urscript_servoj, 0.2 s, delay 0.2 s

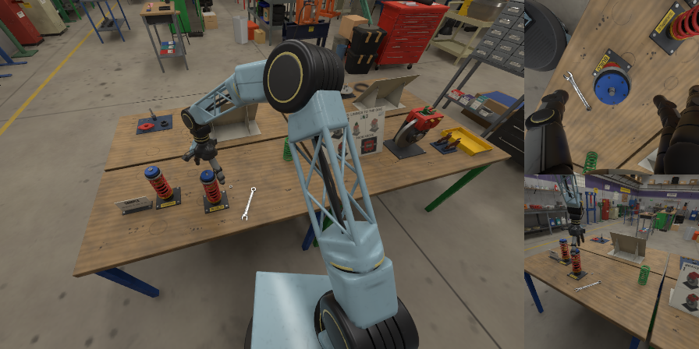R joints -21 43 28 89 -19 54 2, 609 486 252, -5 4 -100, 61 79 0, 151, tips 0 -88 176, 30 124 157, 0 86 179, -30 125 157. Torso joints 568. Camera 17 209 935, 65 3 -76, 5 -100 0
servoj([-0.3689, 0.7471, 0.4950, 1.5598, -0.3297, 0.9358, 0.0379])
rq_move(1)
set_thumb([0.000, -0.088, 0.176])
set_index([0.030, 0.124, 0.157])
set_middle([0.000, 0.086, 0.179])
set_ring([-0.030, 0.125, 0.157])
set_torso([0.568])

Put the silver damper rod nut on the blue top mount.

servoj([-0.2546, 0.8026, 0.5336, 1.4691, -0.3978, 1.0026, -0.2143])
rq_move(51)
set_thumb([0.000, -0.074, 0.176])
set_index([0.030, 0.124, 0.158])
set_middle([0.000, 0.069, 0.178])
set_torso([0.567])
